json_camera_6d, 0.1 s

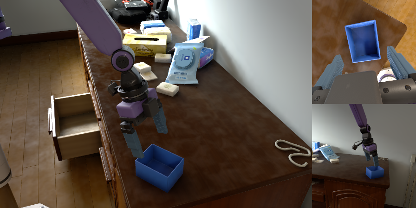R -14 89 721, 26 87 42, -56 49 -67, 94. Camera 1317, 0 -82 -57
{"arm": {"position": [-0.014, 0.089, 0.721], "rotation": [0.785, 0.058, -0.617, -0.560, 0.491, -0.667], "gripper": 0.094}}

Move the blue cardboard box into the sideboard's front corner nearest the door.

{"arm": {"position": [-0.024, 0.056, 0.705], "rotation": [0.786, 0.060, -0.615, -0.560, 0.491, -0.667], "gripper": 0.094}}
